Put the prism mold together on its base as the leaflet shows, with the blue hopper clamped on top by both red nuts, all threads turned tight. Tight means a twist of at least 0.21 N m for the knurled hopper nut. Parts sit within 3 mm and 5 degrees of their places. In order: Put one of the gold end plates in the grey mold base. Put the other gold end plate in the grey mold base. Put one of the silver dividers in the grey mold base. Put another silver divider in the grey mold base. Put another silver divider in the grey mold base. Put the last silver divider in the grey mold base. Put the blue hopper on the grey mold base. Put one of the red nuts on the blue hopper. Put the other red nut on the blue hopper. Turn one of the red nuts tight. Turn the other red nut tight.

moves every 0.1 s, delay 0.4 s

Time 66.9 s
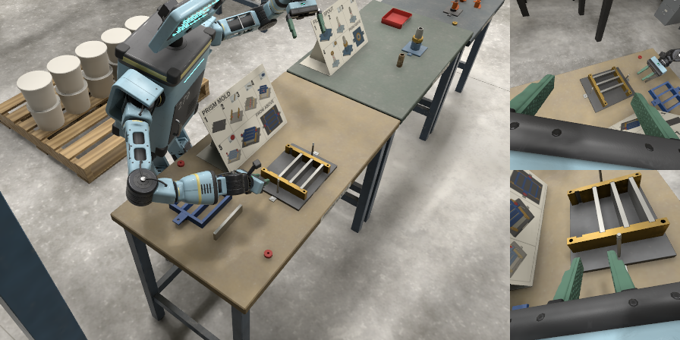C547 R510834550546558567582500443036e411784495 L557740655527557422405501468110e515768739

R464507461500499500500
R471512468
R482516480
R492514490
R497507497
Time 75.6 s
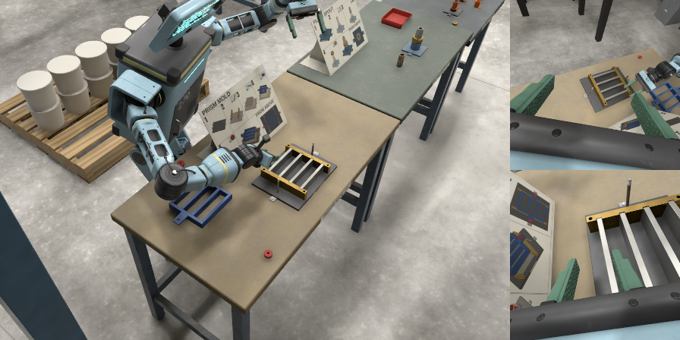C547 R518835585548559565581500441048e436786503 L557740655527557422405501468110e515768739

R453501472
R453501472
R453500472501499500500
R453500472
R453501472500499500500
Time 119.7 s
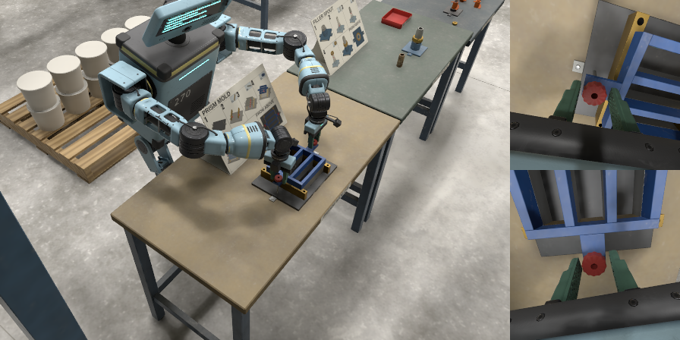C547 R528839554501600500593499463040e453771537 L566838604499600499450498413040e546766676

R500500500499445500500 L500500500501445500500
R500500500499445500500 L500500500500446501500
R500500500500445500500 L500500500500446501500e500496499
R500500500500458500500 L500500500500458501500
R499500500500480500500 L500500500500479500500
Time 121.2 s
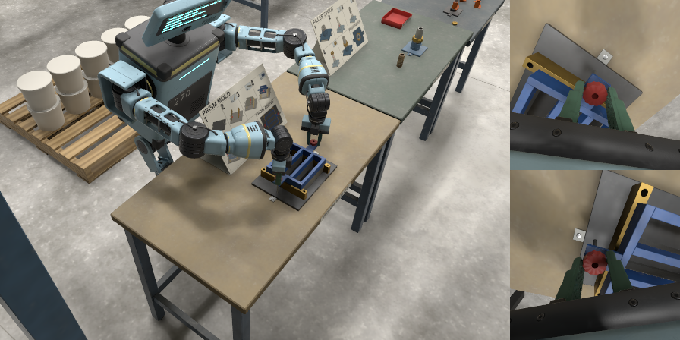C547 R528839555501600499511501599031e453771537 L566838604500600498597500475031e546764676

R500500500501554500500 L499500500500555499500
R500500500501555500500 L499500500500555499500
R501500500501554499500 L499500500500555499500
R501500501500555499500 L499500500500556500500
R501500501500555499500e500496500 L499500499500556500500e500499500
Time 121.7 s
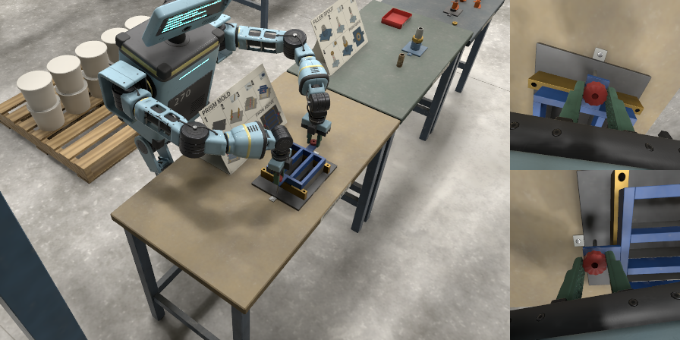C547 R528839554500600499552500585031e453771537 L566838604499600498577500437031e546764676

R501500501500554499500 L499500499499555500500
R501500501501554499500 L499500499499555500500
R502500501501555499500 L499500499500555500500
R502500501500555499500 L499500499500556500500
R502500500500554499500 L499500499499556500500
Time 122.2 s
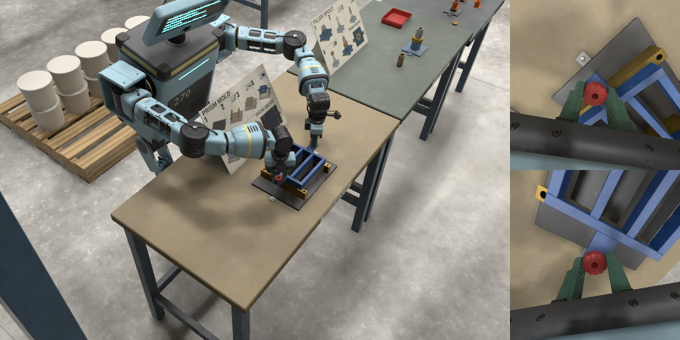C547 R527839554500600499600500498031e453770537 L566838604500600499484499401031e546765676

R502500500500554499500 L499500499499555500500
R502500500500555499500 L499500499499555500500e500498500
R502500500500555499500 L499500499500555500500
R502500500500555499500 L499500499500555499500
R502500499500555499500 L499500499500555500500
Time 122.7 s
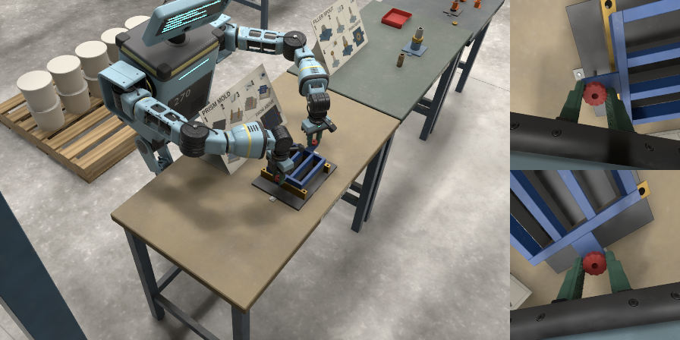C547 R527839555499600500549500413030e453770537 L566838604499600499407499463031e546767677

R502500499500554499500 L499500499500556500500
R502500499500554499500 L499500499500555500500
R502500499500555499500 L499500499499555500500
R502500499500555499500 L499500499499555500500
R502500499500555499500 L499500499500555500500
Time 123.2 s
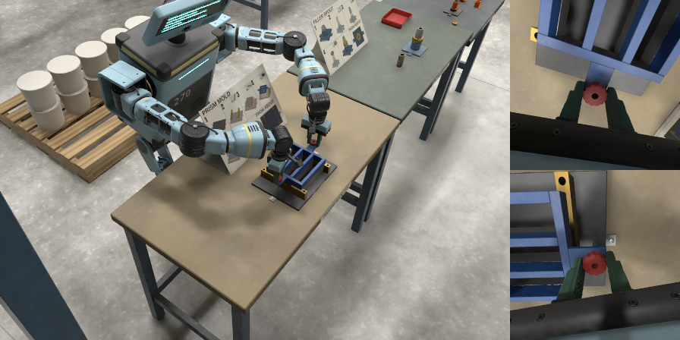C547 R527839555499600500450500414030e453770537 L566838604500600499421500561031e546767677

R502500499500555499500 L499500499500555500500e500498500
R502500499500555499500e500496499 L499500499500556500500
R501500499500554499500 L499500499499555499500
R501500499500542499500 L499500499499542500500
R501500499500520499500 L499500499500520500500
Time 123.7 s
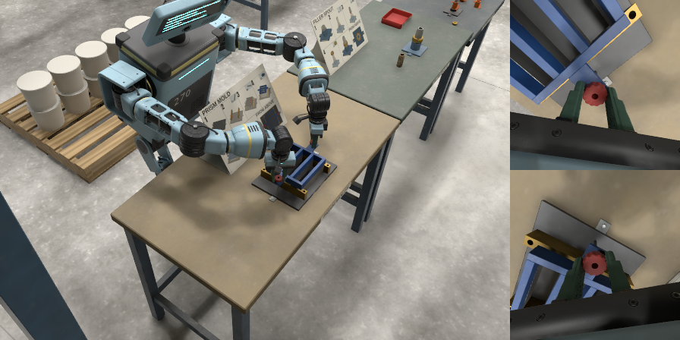C547 R527839555499600500400499499030e453770537 L566838604499600499512501599031e546768677

R501500499499505499500 L499500499500505500500
hold
hold
R501500499500500499510 L499500499500500500510
hold
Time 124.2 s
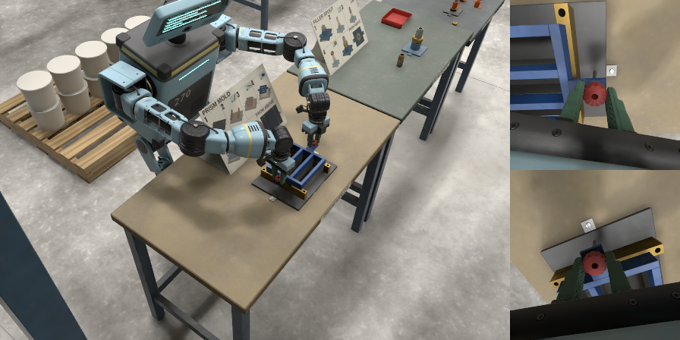C547 R527839555500600500429500571030e453769537 L566838604500600499580501560030e546768677

hold
hold
R500500500499487500500 L501500500500487500500
R500500500499465500500 L501500500500465501500
R500500500500450500500 L500500500500450501500
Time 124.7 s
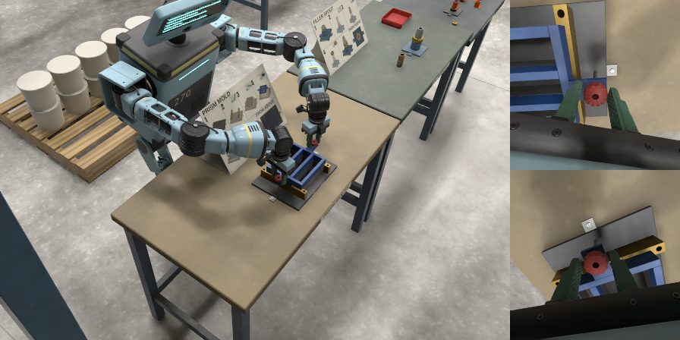C547 R528839554500600500430500572040e453769537 L566838604500600499581501559040e546768677

R500500500500446500500 L500500500500446500500e500497500
R500500500499446500500 L500500500500446500500
R500500500499445500500 L500500500500446500500
R500501500500445501500 L500500501500445501500
R500500500500446500500 L500500500500445501500
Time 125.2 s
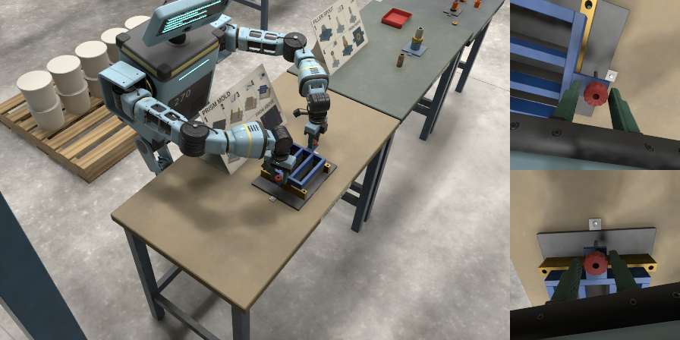C547 R528839555500600499410501543040e453770537 L566838604499600499556502583040e546768677

R500500500500446500500 L500500500500445500500e500496499
R500500500499445500500 L500500500500446500500
R500500500499445500500 L500499500500446500500
R500500500500446500500 L500501500500445501500
R501500500500446500500 L500500500500445501500
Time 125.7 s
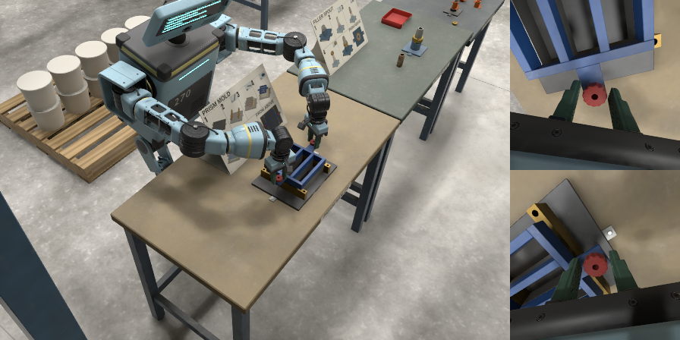C547 R528839554500600500423500437040e453770537 L566838604499600499448501585040e546768677

R500500500500445500500 L500500500500446500500
R500500500499445500500 L500500500500446500500e500496499
R500500500499446500500 L500500500500445501500
R500500500500446500500 L500500500500445501500
R500500500500446500500 L500500500500446500500
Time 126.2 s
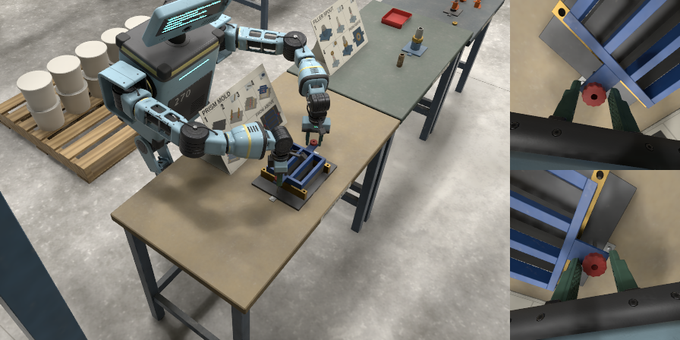C547 R528839554500600500515500401040e453771537 L566838604499600498400499498040e546767677

R500500500499445500500 L500500500500446500500
R500500500499445500500 L500500500500446501500
R500500500500446501500 L500500500500445501500e500496498
R500500500500446501500e501497501 L500500500501445500500
R500500500500445500500 L500499500501446500500
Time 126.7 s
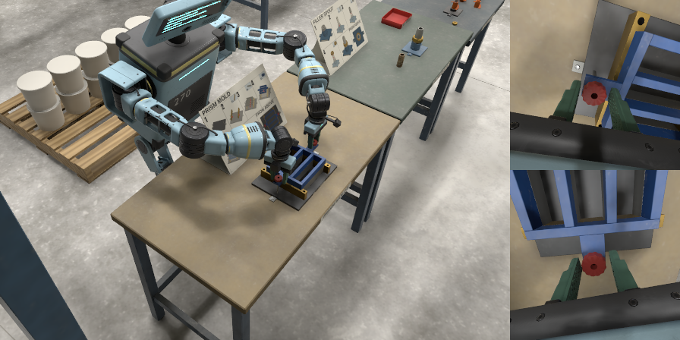C547 R528839554501600500593499463040e453771537 L566838604500600498450498413040e546766677

R500500500499445500500 L500500500500446501500
R500500500499446500500 L500500500500445501500
R500500500500445500500 L500500500500445501500
R500500500500458500500 L500500500500458500500
R500500500500480500500 L500500500500480500500
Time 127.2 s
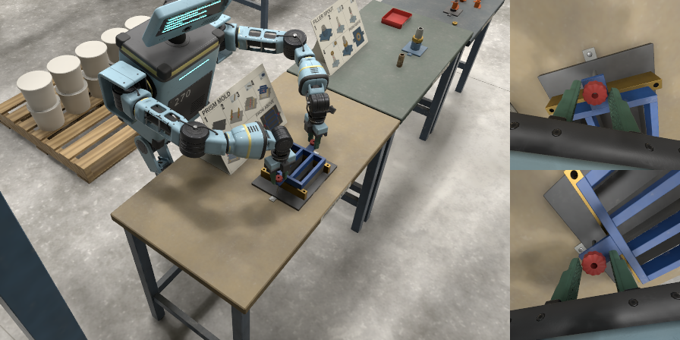C547 R528839554500600500579500561040e453771537 L566838604500600499549499413040e546765676

L500500500500495500500
hold
hold
R500500500499500500480 L500500500500500500480
hold
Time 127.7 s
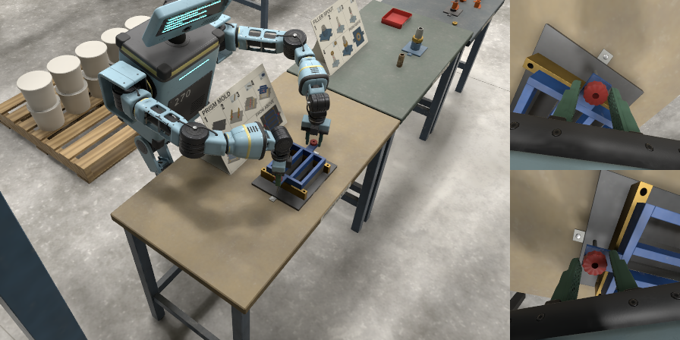C547 R528839555501600500511500599040e453771537 L566838604500600498597500475040e546764676

R500500500500500500500
hold
R500500500500513500500 L499500500500513500500
R500500500500535500500 L499500500500535500500
R500500500501549500500 L499500500500550500500e500499500
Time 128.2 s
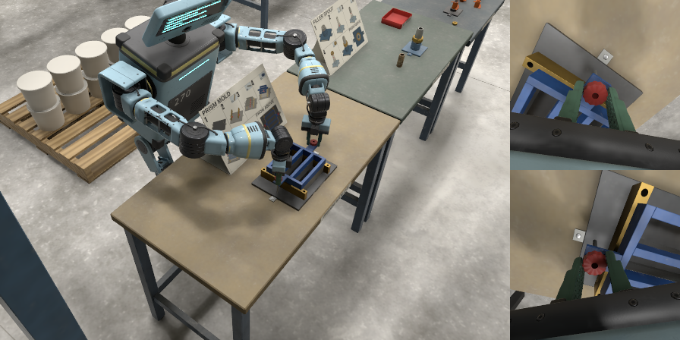C547 R528839555501600499511501599031e453771537 L566838604500600498597500475031e546764676

R500500500501553500500 L499500500500554499500
R500500500501554500500 L500500500500554499500
R501500500501555499500 L500500500500555500500
R501500501501555499500 L500500500500555500500
R501500501501555499500 L500500500499554499500
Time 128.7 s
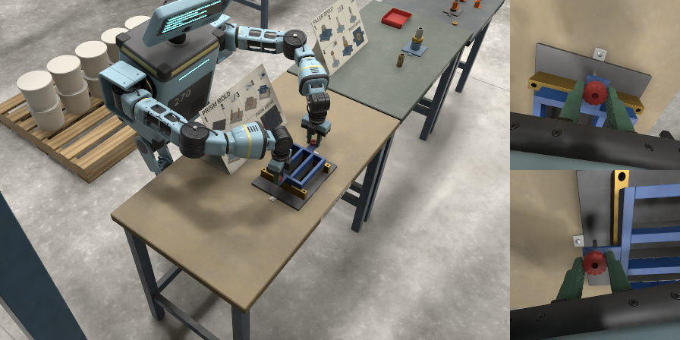C547 R528839554500600499553500585031e453771537 L566838604499600498577500436031e546765676

R501500501500555499500e500496501 L500500499499555499500
R501500501500554499500 L500500499500555500500
R502500501501554499500 L500500499500554500500
R502500501501555499500 L500500499499555500500
R502500501500555499500 L499500499499555500500e500499500
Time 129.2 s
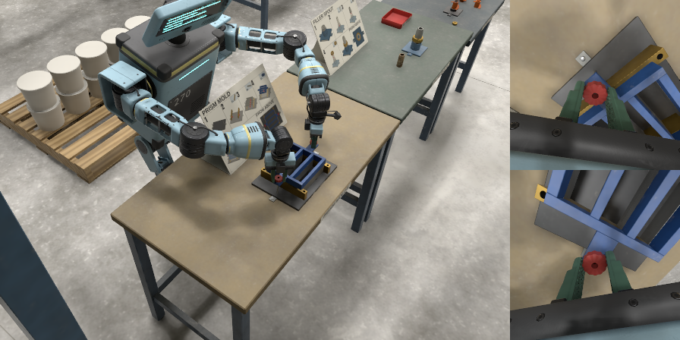C547 R527839554500600500600500498031e453771537 L566838604500600499484499401031e546766677

R502500500500555499500 L499500499499555500500
R503500500500554499500 L499500499499555500500
R503500500500554499500 L499500498500554499500
R503500500500555498500 L499500498500554499500
R503500499500555498500 L499500499500555500500
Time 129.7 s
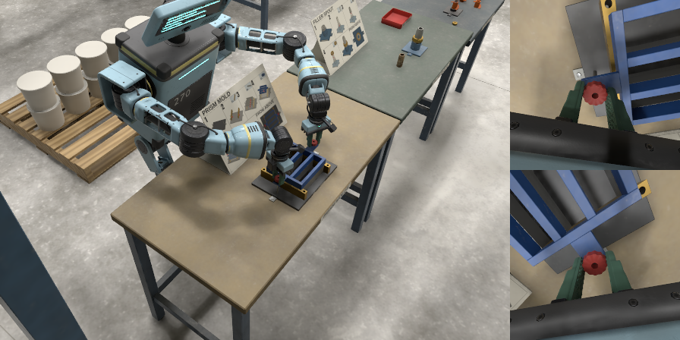C547 R527839554499600500549500413031e453770537 L566838604499600499407499464031e546767677

R503500499500555499500 L498500499499555500500
R502500499500555499500 L498500499499555500500
R501500499500555499500 L498501499500555500500e501498500
R501500500500554499500 L498501499500555500500
R501500500500554499500e501497501 L498501499500555500500
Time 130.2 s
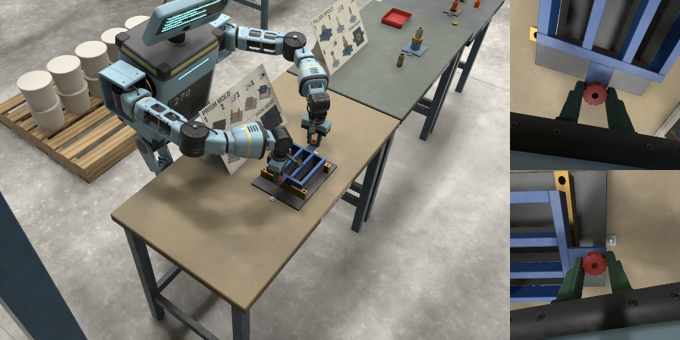C547 R527839555500600500450500413031e453770537 L566838604500600499421500561031e545767677

R501500501501555499500 L498501499500555500500
R502500501501555499500 L498501499500555500500
R502500501500554499500 L498501500500555500500
R502500500500542499500 L498501500500542500500
R502500500500520499500 L498501500500520500500
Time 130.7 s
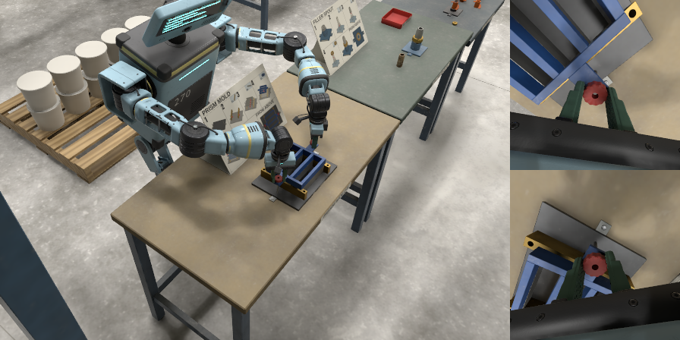C547 R527839554500600499400500499030e453770537 L566838604500600499513501599031e546767677

hold
hold
R502500500500500499510 L498500500500500501510
L498500500500500501509
hold
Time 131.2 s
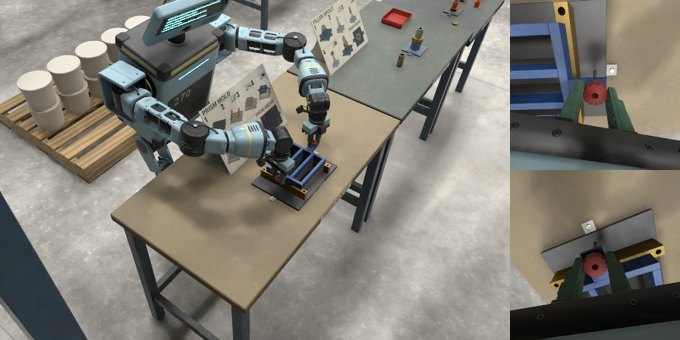C547 R527840554499600499430500571030e453770537 L566838604500600498580501560031e546768677

hold
R500500500500496500500 L501500500500495500500
R500500500500477500500 L501501500500476500500
R500500500500456500500 L500501500500457500500
R500500500500447500500 L500500500500448501500e500497499
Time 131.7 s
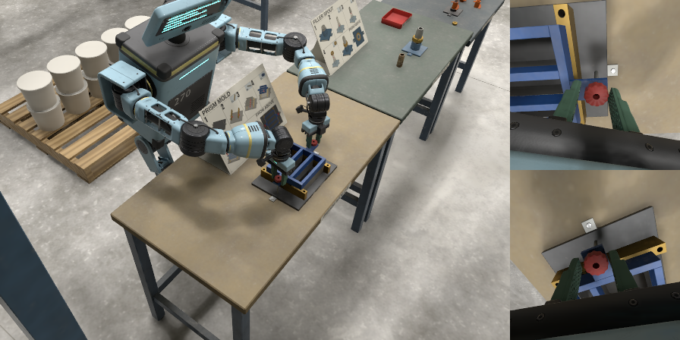C547 R528839554500600499430500571040e453770538 L566838604499600498581501559040e546768677

R500500500500445500500 L500500500500445501500
R500500500499445500500 L500500500500445500500
R500501500499446500500 L500500500500446500500
R500500500500446500500 L500499500500445501500
R500500500500445500500 L500500500500445501500
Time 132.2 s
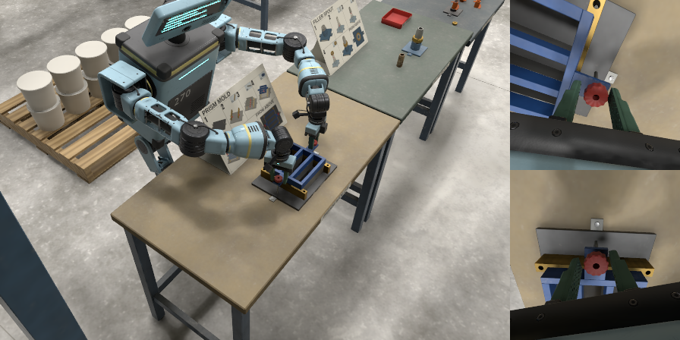C547 R528839554500600500403500524040e453770537 L566838604499600498538502592040e546768677

R500500500499445500500 L500500500500446501500e500497499
R500500500499446500500 L500500500500446500500
R500500500500446500500 L500499500500445500500
R500500500500445500500 L500501500500445501500
R500500500500445500500 L500500500500445501500
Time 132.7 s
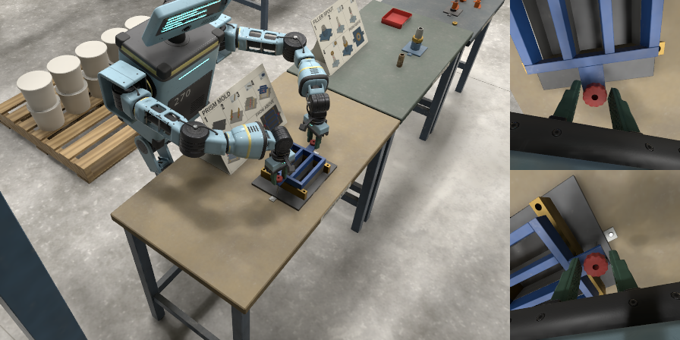C547 R528839554500600500430500429040e453771537 L566838604499600498439501579040e546768677

R500500500499445500500 L500500500500446500500e500496499
R500500500499446500500 L500500500500446500500
R500500500500446500500 L500500500500445501500
R500500500500445501500 L500500500500445501500
R500500500499445501500 L500500500500446501500
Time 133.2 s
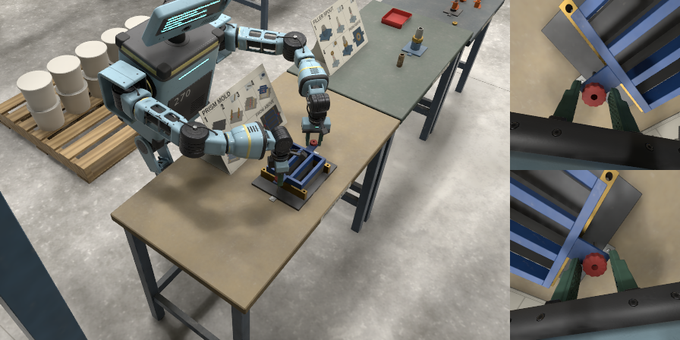C547 R528839555500600500526500403040e453771537 L566838604499600498401499488040e545767677

R500500500499446500500 L500500500500446500500
R500500500500446500500 L500500500501445500500e500496499
R500500500500445500500e500497499 L500500500500445501500
R500500500500445500500 L500500500500446501500
R500499500499446500500 L500499500500446500500
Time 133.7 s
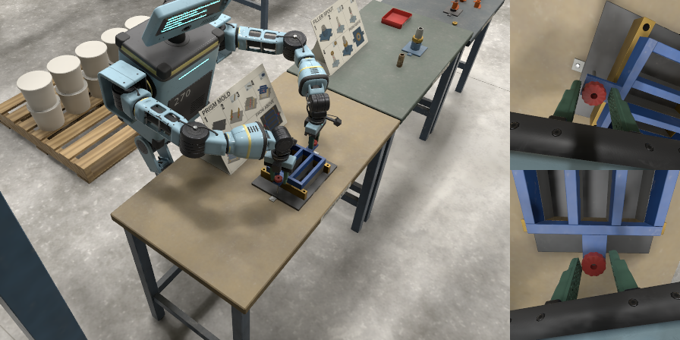C547 R528839554500600499596500473040e453771538 L566838604499600498460498409040e545766677

R500501500499446501500 L500501500500445501500
R500500499500445501500 L500500500500445501500
R500500500500449500500 L500500500501449501500e499496499
R500500500500469500500 L500500500500469500500
R500500500500489500500 L500500500500489500500
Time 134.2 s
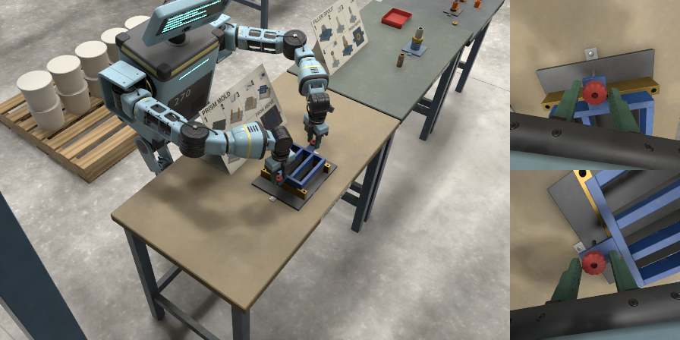C547 R528839555501600500579500561040e453771537 L566838604500600498549499413040e546765676

hold
hold
R500500500500500500480 L500500500500501500480
hold
hold
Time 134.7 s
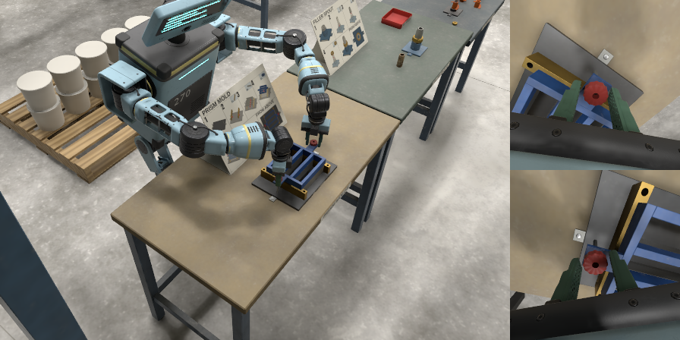C547 R528839554500600500511500599040e453771537 L566838604500600498597500475040e545764676

hold
R500500500500504500500 L499500500500503500500
R500500500500522500500 L499500500500521500500
R500500500500541500500 L499500500500541500500
R500500500500549500500 L499500500500550499500
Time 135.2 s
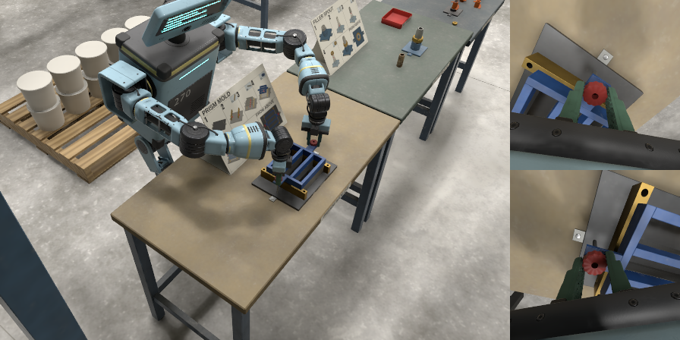C547 R528839555500600500511500599031e453771537 L566838604499600498597500475031e545764676

R500500500500551500500 L499500500500551499500
R500500500500551500500 L499500500500551500500
R500500501500551500500 L499500500499552500500
R501500501501551499500 L499500500499552500500
R501500501501551499500 L499500499499552500500e500498500
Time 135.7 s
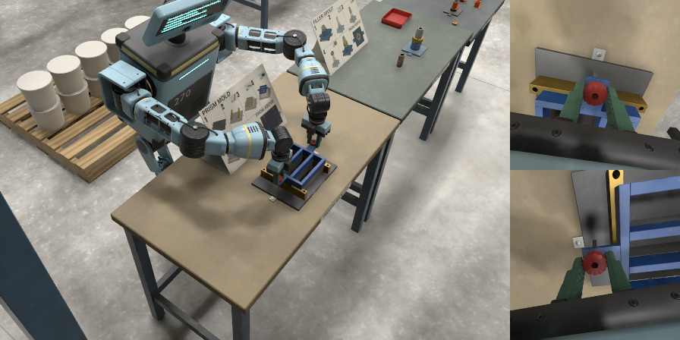C547 R528840554500600500558500581031e453771537 L566838604499600499572500431031e545765676

R501500501500551499500 L499500499499552499500
R501500501500551499500 L499500499499551499500
R502500501501551499500e501497500 L499500499500551500500
R502500501501551499500 L499500499500552500500
R502500501500551499500 L499500499500552500500
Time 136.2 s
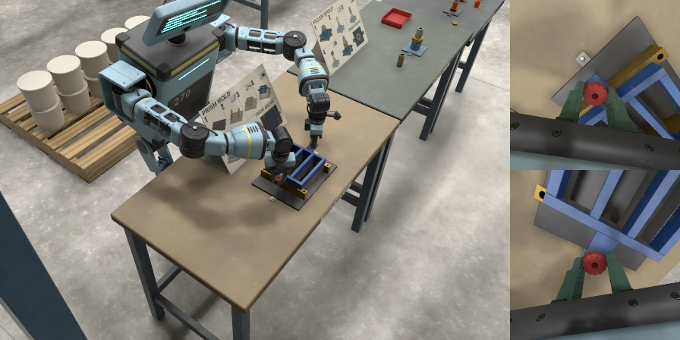C547 R527840554500600499600500498031e453771537 L566838604499600499484499401031e545766676

R503500501500551499500 L499500499500552500500
R503500500500551499500 L499500499500551500500
R503500500500551499500 L499500499500551500500
R503500500500551499500 L499500499499552500500
R503500499500551499500 L499500499499552499500e500498500
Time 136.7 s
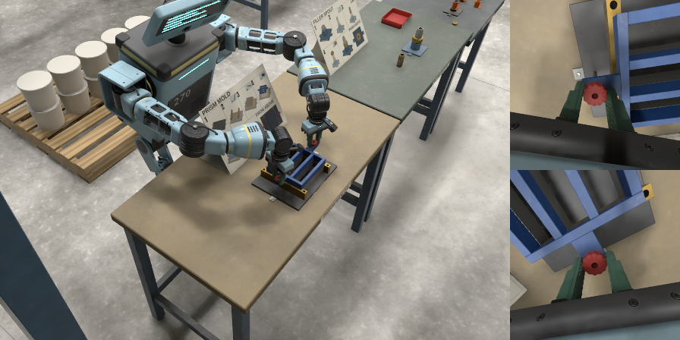C547 R527840554499600500555500416031e453770537 L566838604500600499410499457031e546767677

R503500499500551499500 L499500499500552499500
R503500499500552499500 L499500499500552500500
R503500499500552499500 L498500499500552500500
R501500499500551499500 L498500499500552500500
R501500500500551499500 L499500499500552500500
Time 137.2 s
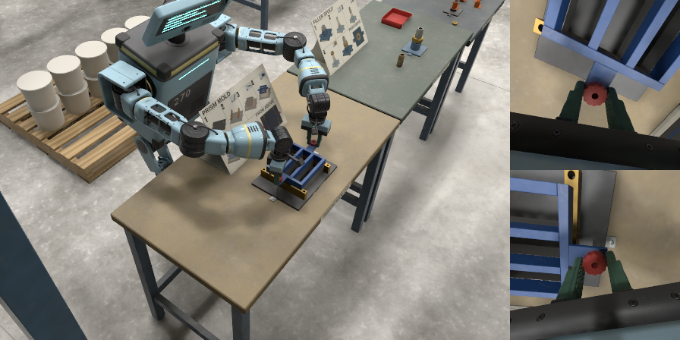C547 R527840555499600500462500407031e453771537 L566838604500600499414500550031e546767677

R501500500500548499500 L501500500499548500500
R501500501500531500500 L501500499499530500500
L500500499499512500500
hold
hold
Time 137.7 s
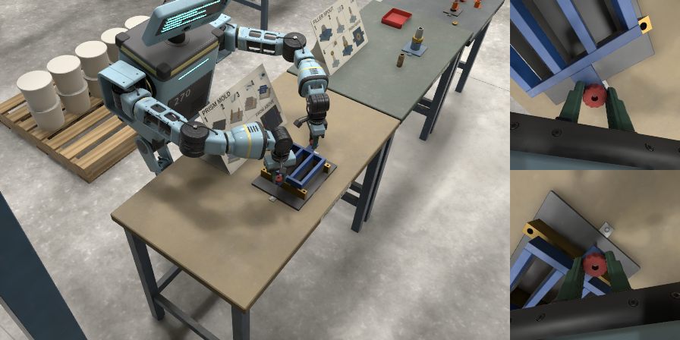C547 R527840554500600500402500478031e453770537 L566839604499600499493501600031e545768676

R502500500501515499500 L501500499500514500500
R502500500501527499500 L501500499500526499500
R502500500500519499500 L500500499499520499500
R502500500500507500500
hold
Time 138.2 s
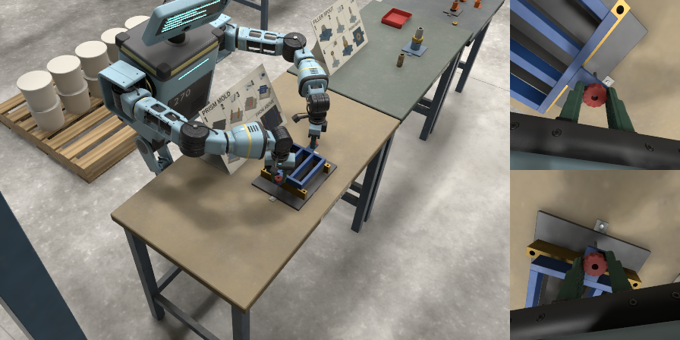C547 R527840554500600499400500505031e453770538 L566839604499600499519501598031e545769677

hold
R502500500500522499500 L500500499500523500500e501497497
R502500500500541499500 L500500499500542500500
R501500499500531499500 L500500498500531500500
R501500499500512499500 L500500498500512500500
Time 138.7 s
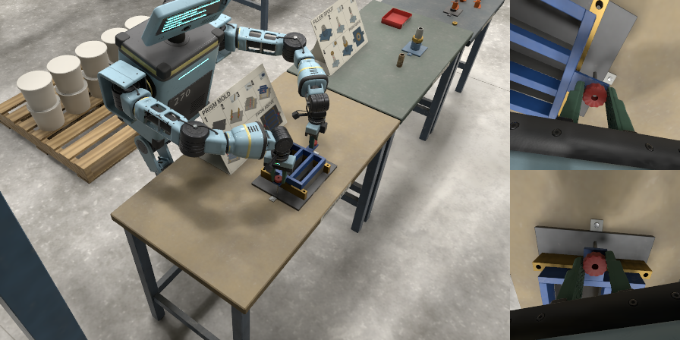C547 R527840555500600500405500531031e453771538 L566838604500600499543501590031e545769677

hold
hold
R501500499500500500525 L499500499499501500525
hold
hold
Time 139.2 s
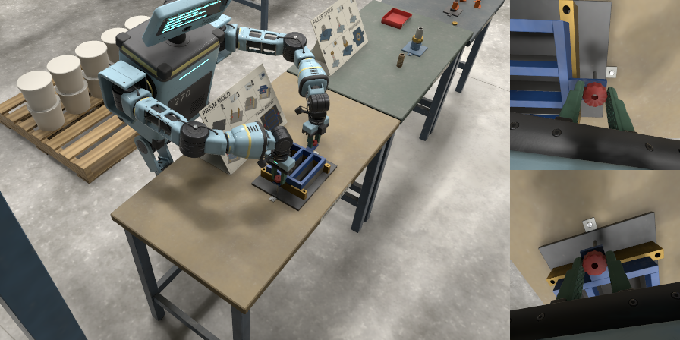C547 R528840555500600500424501565031e453771537 L566839604500600499575501566031e546768677

hold
R500498500 L501498501
R499484500 L500484501
R498468501e497479496 L499468501
R494456502 L495456503
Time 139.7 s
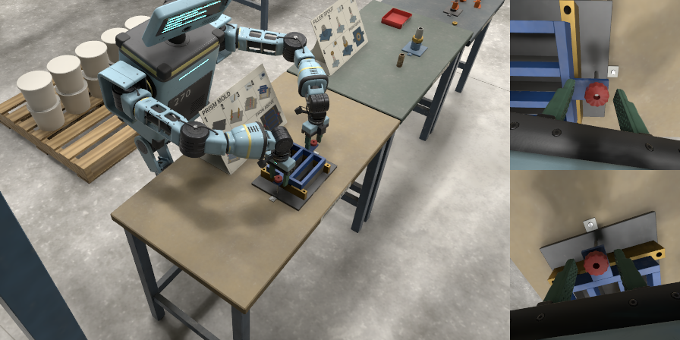C547 R528840554500600500424501565056e453771537 L566839604500600498576501565056e546768677

R489451504 L491452507
R486455504 L490455509
R486465504 L491464509
R492482502 L494481505501499501500
R498494501 L498495502
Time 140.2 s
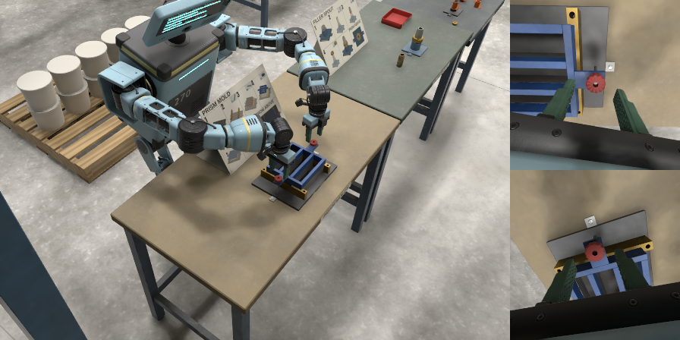C547 R527828555501600499424501565056e451763535 L565826604500600498576501565056e546762679

hold
hold
R500499500
hold
hold
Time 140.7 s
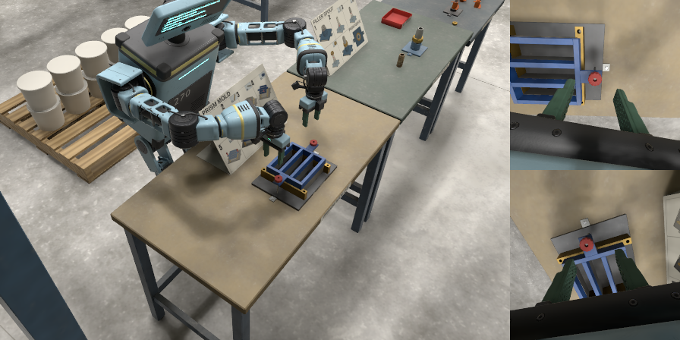C547 R521812556500600499424501565056e447755532 L561811608499600499575501566056e546755684

hold
hold
hold
hold
hold
